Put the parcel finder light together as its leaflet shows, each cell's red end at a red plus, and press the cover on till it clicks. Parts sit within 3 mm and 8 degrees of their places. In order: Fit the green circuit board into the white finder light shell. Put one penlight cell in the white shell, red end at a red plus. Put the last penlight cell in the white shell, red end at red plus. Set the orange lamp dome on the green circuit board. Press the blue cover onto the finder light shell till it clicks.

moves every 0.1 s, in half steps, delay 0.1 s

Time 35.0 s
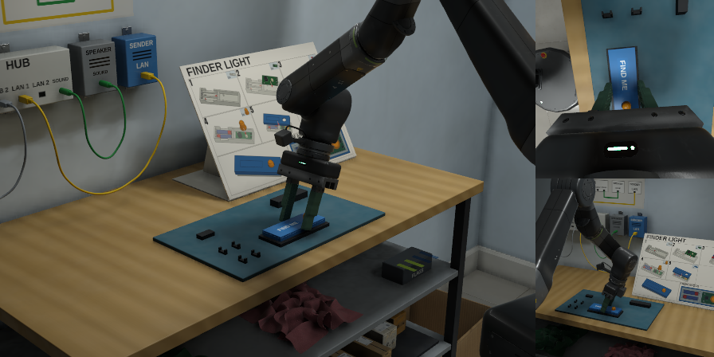C520 R516647589475593474428500569044e563524550

hold
hold
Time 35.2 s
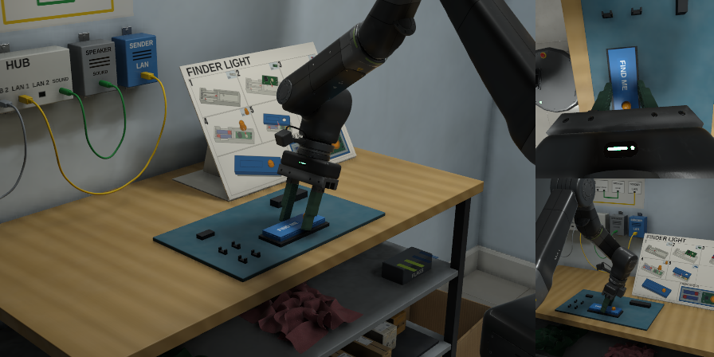C520 R516647589475593475428500569044e563524550

R498528493
hold
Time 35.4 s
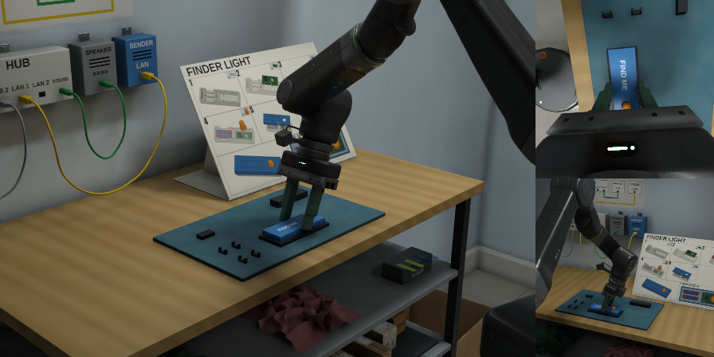C520 R516647589475593475428500569044e563524550

R501516496
R503504497
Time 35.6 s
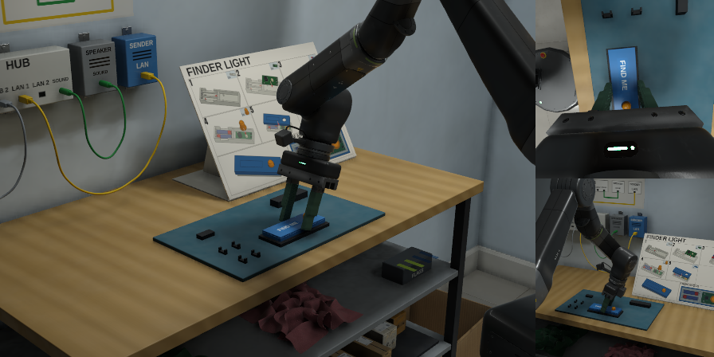C520 R516647589475593475428500569044e563524550

R503498497
R501492498
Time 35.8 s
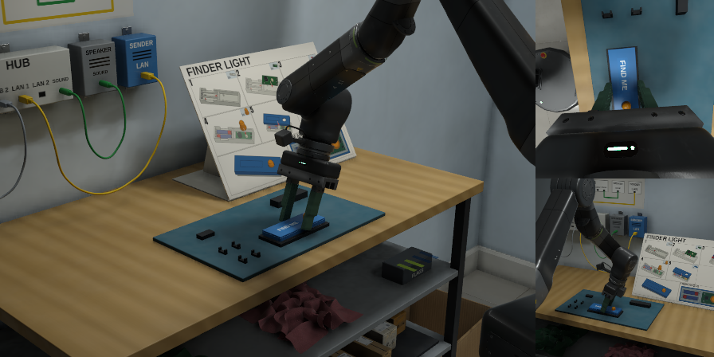C520 R516647589475593474428500569044e563524550

R501490498
hold
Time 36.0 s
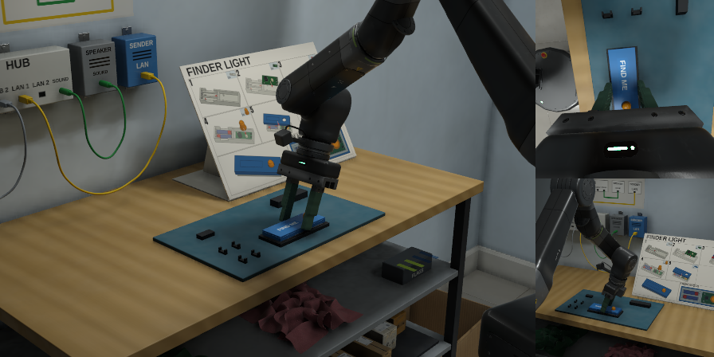C520 R516647589476594474428500569044e563523550

hold
hold
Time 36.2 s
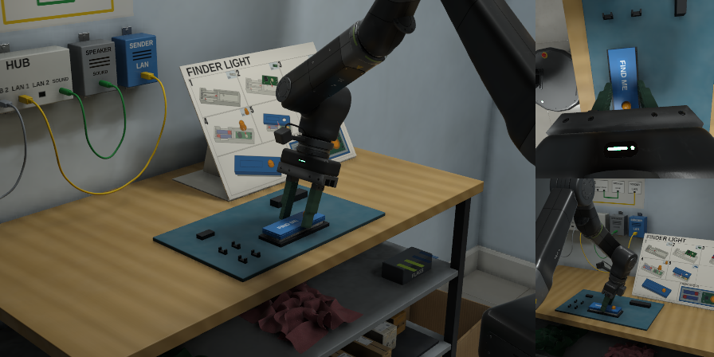C520 R516646589476594474428500569044e563523549

hold
hold
